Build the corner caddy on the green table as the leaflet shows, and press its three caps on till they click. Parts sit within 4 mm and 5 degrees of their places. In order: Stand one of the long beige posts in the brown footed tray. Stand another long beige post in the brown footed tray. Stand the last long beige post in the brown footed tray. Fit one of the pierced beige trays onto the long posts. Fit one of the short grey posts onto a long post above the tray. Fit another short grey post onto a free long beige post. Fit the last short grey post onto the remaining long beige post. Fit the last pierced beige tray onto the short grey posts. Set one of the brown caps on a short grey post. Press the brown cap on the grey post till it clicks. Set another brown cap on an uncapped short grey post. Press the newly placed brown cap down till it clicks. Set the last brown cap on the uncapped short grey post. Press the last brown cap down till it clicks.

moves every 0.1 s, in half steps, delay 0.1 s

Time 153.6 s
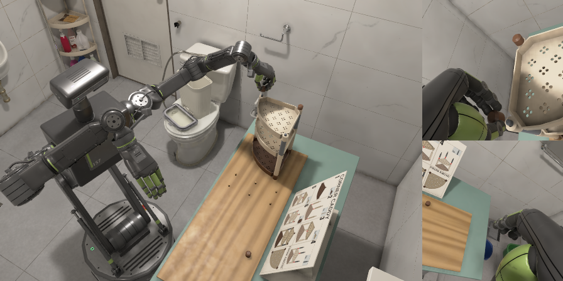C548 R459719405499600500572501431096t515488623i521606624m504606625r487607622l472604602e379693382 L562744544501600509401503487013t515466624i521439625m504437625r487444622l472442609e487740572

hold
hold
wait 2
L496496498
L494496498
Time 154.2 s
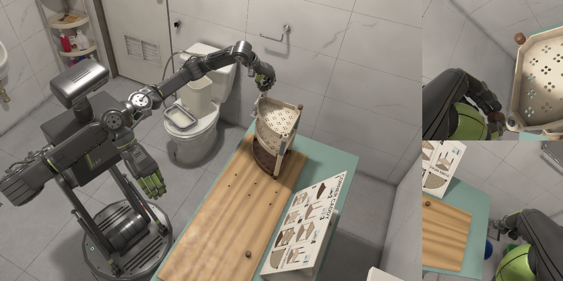C548 R459720405499600500572501431096t515488623i521606624m504606625r487607622l472604602e379693382 L563744544501600509401503486013t515466624i521439625m504437625r487444622l472442609e487740572

hold
hold
hold
L498510502496500500500
L500524504492500499500
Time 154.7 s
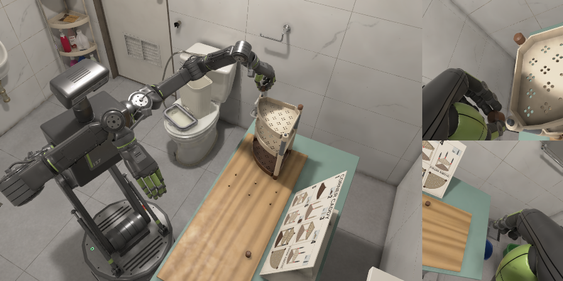C548 R459720405499600500572501431096t515488623i521606624m504606625r487607622l472604602e379693382 L562744544501600509401503486013t515466624i521439625m504437625r487444622l472442609e487740572

L498526504
L496518502496500500500
L496516500
L496516500
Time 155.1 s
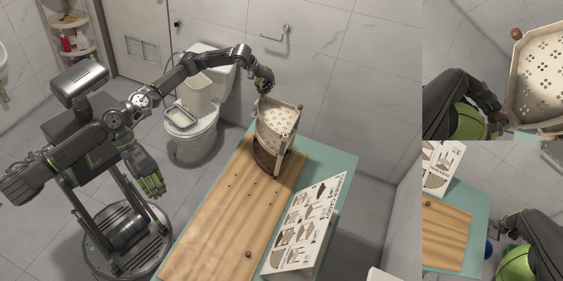C548 R459719405499600500572501431096t515488623i521606624m504606625r487607622l472604602e379693382 L563749545501600505401502487013t515466624i521439625m504437625r487444622l472442609e481737577

L498510498
L498502500
hold
hold
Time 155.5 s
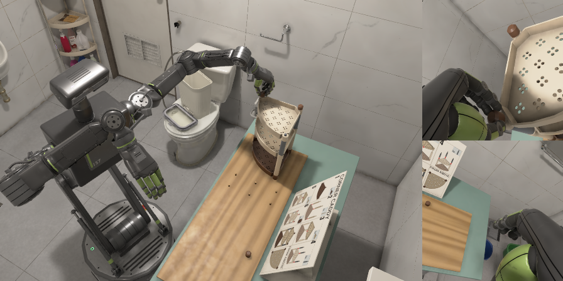C548 R459720405499600500572501431096t515488623i521606624m504606625r487607622l472604602e379693382 L563752545501600505401502487013t515466624i521439625m504437625r487444622l472442609e480736578

L498494500t500493498i499503499m500505498
L498490500t500498500i500501500m500502500
L498482500t500501500i500499500m500499500r500499500l500499500
L496476500500500498500t500503500i500497500m500497500r500496500l500496500
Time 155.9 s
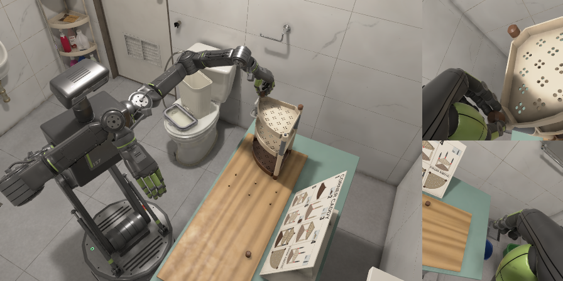C548 R459720405499600500572501431096t515488623i521606624m504606625r487607622l472604602e379693382 L563751545501600505401502487014t515467625i521439625m504437625r487444622l472442609e480736578

L488474495501500492500t500505500i500495500m500495500r500494500l500494500
L480474493499500486500t500515499i500487500m500488499r500482500l500487500
L469486490499500482500t500512500i500489500m500491500
L463502485499500480500t500508500i500493500m500495500r500490499l501489500
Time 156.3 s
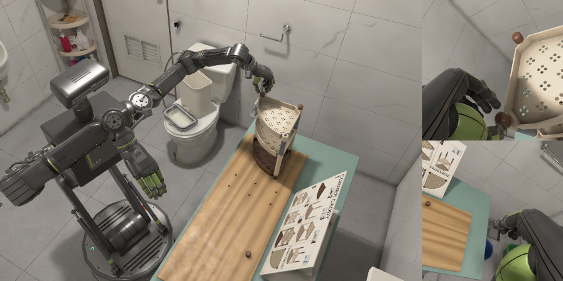C548 R459720405499600500572501431096t515488623i521606624m504606625r487607622l472604602e379693382 L561747544507600505401507486027t515473625i521433625m504431625r487436622l472435609e479735579

L471512490497500482500t500501500r500497499l501493500
L484518495497502486500r500499500l500496500
L494526500
L498534500
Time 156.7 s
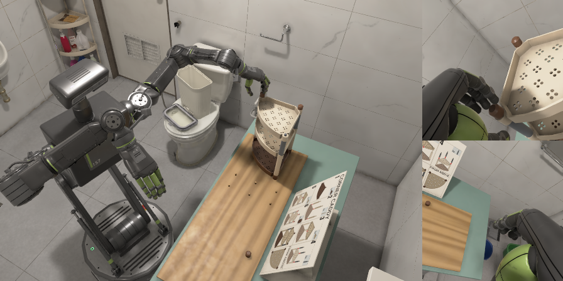C548 R459719405499600500572501431096t515488623i521606624m504606625r487607622l472604602e379693382 L556749542520598503403520487040t515481625i521426625m504426625r487426621l473423609e468732585

L498540498
L498546498
L502544498
Lm501504504
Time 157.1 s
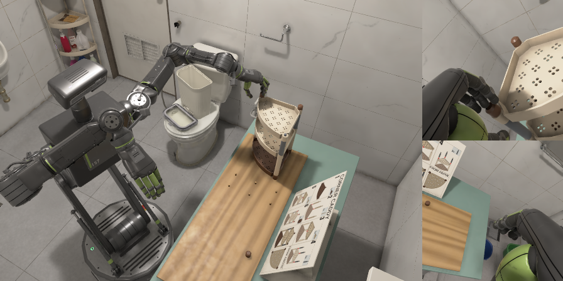C548 R458719404499600500572500431096t515488623i521606624m504606625r487607622l472604602e379693382 L556751542525597503404525487041t515480624i521426625m504423622r487425622l472423609e464731586

Lm501505504
L504536500m501506505
L504518498m500506505
L504492498m500506505
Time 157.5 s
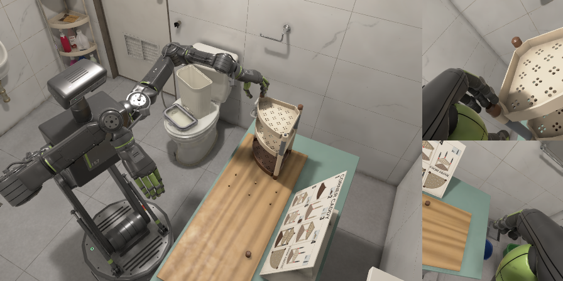C548 R458719405499600500572500431096t515488623i521606624m504606625r487607622l472604602e379693382 L556751542526596504404526487041t515480624i521426625m504423622r487425622l472423609e464731587

L504456498m500505504
L502424498
L496436496m500499499
Lm500497498
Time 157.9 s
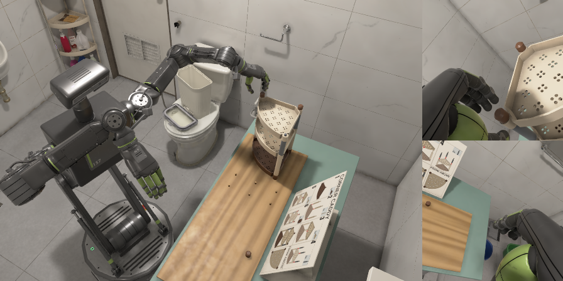C548 R459720405499600500572501431096t515488623i521606624m504606625r487607622l472604602e379693382 L557743542521598503403521487038t515480624i521426625m504429628r487425622l472423609e470732584

hold
Lm500498499
hold
hold
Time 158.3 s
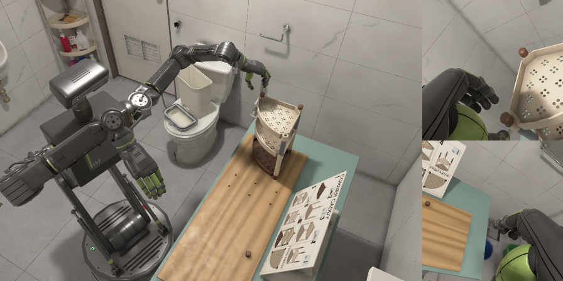C548 R459719405499600500572501431096t515488623i521606624m504606625r487607622l472604602e379693382 L556739542521598503403521487039t515480624i521426625m504426626r487425622l472423609e471732583

L500498500
hold
hold
hold
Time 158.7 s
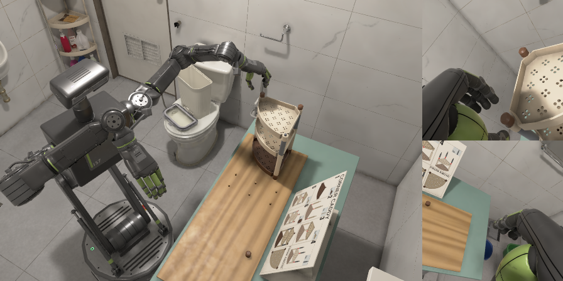C548 R459719405499600500572501431096t515488623i521606624m504606625r487607622l472604602e379693382 L557740542520598503403521487039t515480624i521426625m504426626r487425622l472423609e471732583

hold
L493494479500506502500
L489492455500512504500
L485504427502516506500
L483518406502516506500
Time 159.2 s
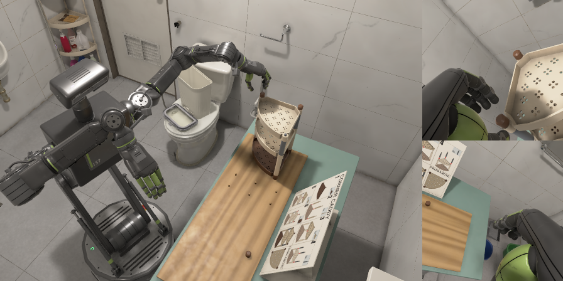C548 R459719405499600500572501431096t515488623i521606624m504606625r487607622l472604602e379693382 L556739538519598502402519491039t515480624i521426625m504426626r487425622l472423609e474733581

L483526399502514506500
L482528396502512506500
L481532398502512506500
L483532400500514504500
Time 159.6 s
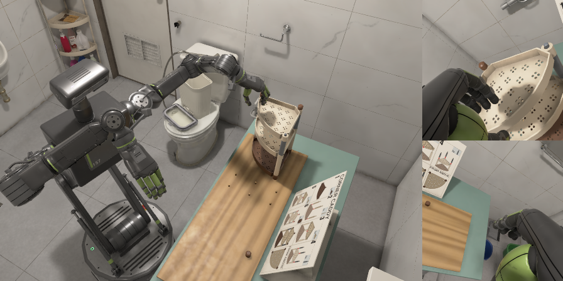C548 R459720405499600500572501431096t515488623i521606624m504606625r487607622l472604602e379693382 L552744517515599502401515502039t515480624i521426625m504426626r487425622l472423609e486740573

L483534400500512504500
L483536400500512504500
L485538403500512504500
L485540405502512504500
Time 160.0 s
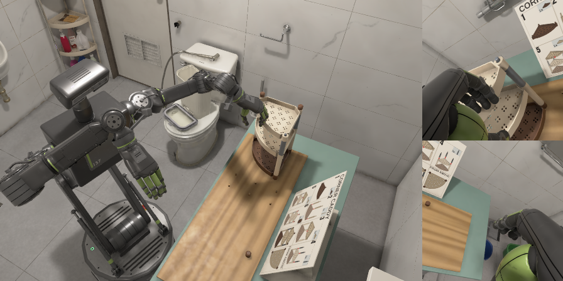C548 R459720405499600500572501431096t515488623i521606624m504606625r487607622l472604602e379693382 L549752495512599500401511511039t515480624i521426625m504426626r487425622l472423609e498750558

L487542405502512504500
L489544405500512504500e523528438
L491546405500512504500e519524437
L491548407500512504500
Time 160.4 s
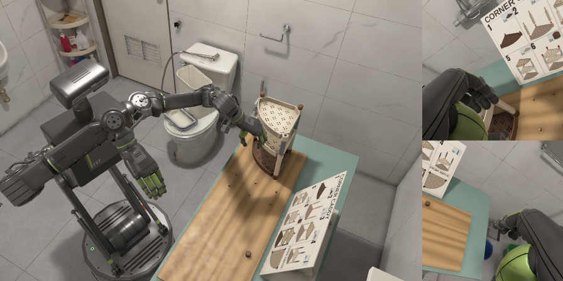C548 R459720405499600500572501431096t515488623i521606624m504606625r487607622l472604602e379692382 L546762475508600500402508520039t515480624i521426625m504426626r487425622l472423609e505757543

L491550407500512502500
L493550407500514502500
L495550409500512502500
L495552409500512504500
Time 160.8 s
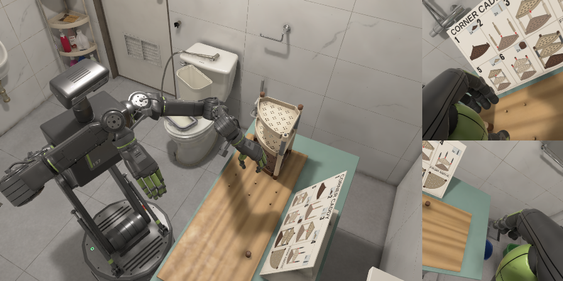C548 R459720404499600500572501431096t515488623i521606624m504606625r487607622l472604602e379692382 L545773454506600500405505529039t515480624i521426625m504426626r487425622l472423609e507763528

L495554411500512502500
L495556409500512502500
L495556411498512502500
L495556411498512502500
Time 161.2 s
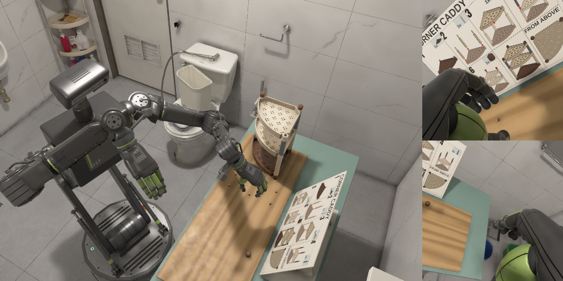C548 R459720405499600500572501431096t515488623i521606624m504606625r487607622l472604602e379692382 L544785435503600500407503538039t515480624i521426625m504426626r487425622l472423609e507768514

L497556412500512502500
L499556412500510500500
L497556412500510500500
L498554414498510500500
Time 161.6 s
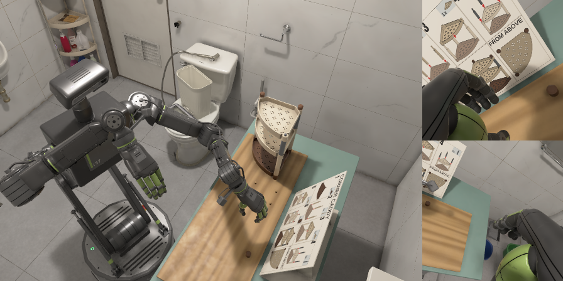C548 R459720405499600500572501431096t515488623i521606624m504606625r487607622l472604602e379692382 L543798415501600500411501546039t515480624i521426625m504426626r487425622l472423609e504772499

L498552416498512500500
L500548424498510500500
L498536442498508500500
L499522464500504500500
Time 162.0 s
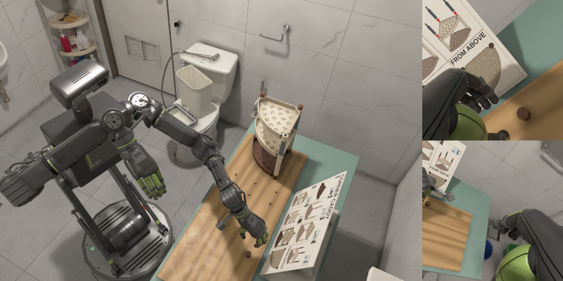C548 R459720404499600500572501431096t515488623i521606624m504606625r487607622l472604602e379692382 L543810397500600500415500553039t515480624i521426625m504426626r487425622l472423609e498773483

L499508484
hold
L500498502498500500500
hold
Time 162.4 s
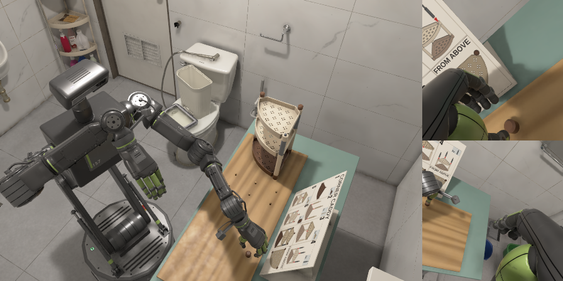C548 R459720404499600500572501431096t515488623i521606624m504606625r487607622l472604602e379692382 L543813392500600501416500554039t515480624i521426625m504426626r487425622l472423609e495772477

hold
hold
hold
L498496504
hold
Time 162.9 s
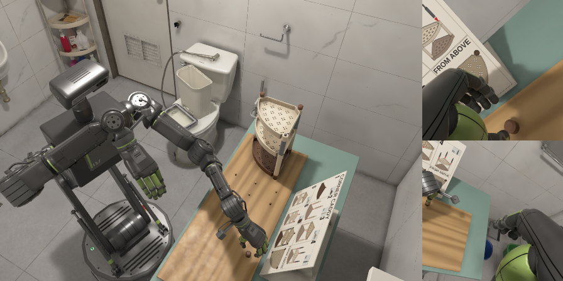C548 R459720404499600500572501431096t515488623i521606624m504606625r487607622l472604602e379692382 L543813392500600500416500554039t515480624i521426625m504426626r487425622l472423609e495772478

hold
hold
L494518504t500495500i500505500m500505500r500506500l500504500
L490538505e497516508
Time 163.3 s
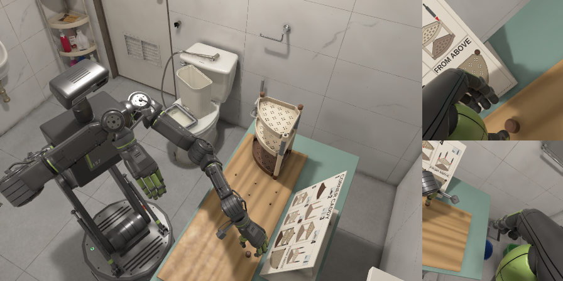C548 R459720404499600500572501431096t515488623i521606624m504606625r487607622l472604602e379692382 L543813392500600500416500554039t515480624i521426625m504426626r487425622l472423609e495772478

L492546505t500495500i500505500m500505500r500506500l500504500e496516506
L496538504t500496500i500505500m500506500r500506500l500505500
L496528502t499496500i500505500m500506500r500506500l500505500
L498516500t499496500i500505500m500506500r500506500l500505500
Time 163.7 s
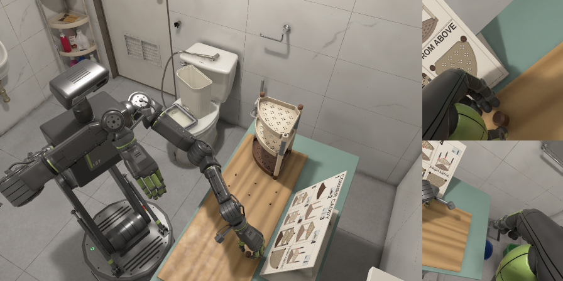C548 R459719404499600500572501431096t515488623i521606624m504606625r487607622l472604602e379692382 L542823393500600500416500555026t516474625i521433625m504433626r487433622l472429609e495776479

L498506500t500495500i500505500m500506500r500506500l500506500
L498500502t500495500i500505500m500506500r500506500l500506500
L498498502t500495500i500505500m500506500r500506500l501506500
L500496502t500501500i500505500m500500499r500506500l501506500
